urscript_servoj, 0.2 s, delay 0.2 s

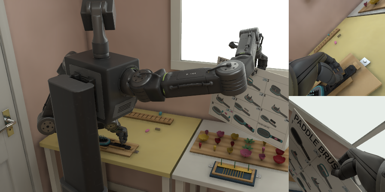R joints 121 70 -105 92 87 -68 23, 558 -402 1283, 0 0 -100, 100 0 0, 0, tips 12 30 105, 16 42 105, 4 41 103, -11 38 102, -23 41 92. L joints -34 16 -25 125 -32 -64 57, 271 157 848, 0 0 -100, -94 -33 0, 7, tips 13 -29 104, 21 -48 106, 5 -49 105, -9 -35 47, -18 -35 43. Torso joints 870. Base. Camera -708 -958 1758, 66 64 -40, 68 -73 -4
servoj([2.1052, 1.2291, -1.8401, 1.6082, 1.5105, -1.1946, 0.3944]) # right
rq_move(255) # right
set_thumb([0.012, 0.030, 0.105]) # right
set_index([0.016, 0.042, 0.105]) # right
set_middle([0.004, 0.041, 0.103]) # right
set_ring([-0.011, 0.038, 0.102]) # right
set_little([-0.023, 0.041, 0.092]) # right
servoj([-0.5995, 0.2821, -0.4436, 2.1741, -0.5635, -1.1178, 0.9950]) # left
rq_move(233) # left
set_thumb([0.013, -0.029, 0.104]) # left
set_index([0.021, -0.048, 0.106]) # left
set_middle([0.005, -0.049, 0.105]) # left
set_ring([-0.009, -0.035, 0.047]) # left
set_little([-0.018, -0.035, 0.043]) # left
set_torso([0.870])
set_base([0.000, 0.000, 0.0000])

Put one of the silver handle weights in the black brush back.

servoj([2.1066, 1.2284, -1.8394, 1.6087, 1.5100, -1.1959, 0.3955]) # right
set_thumb([0.012, 0.045, 0.098]) # right
set_index([0.016, 0.032, 0.102]) # right
set_middle([0.004, 0.040, 0.102]) # right
set_ring([-0.010, 0.035, 0.101]) # right
servoj([-0.6282, 0.2326, -0.4295, 2.1313, -0.6637, -1.0724, 1.0938]) # left
rq_move(255) # left
set_thumb([0.015, -0.045, 0.098]) # left
set_index([0.018, -0.038, 0.102]) # left
set_middle([0.005, -0.042, 0.102]) # left
set_ring([-0.009, -0.036, 0.047]) # left
set_base([0.000, 0.000, 0.0005])
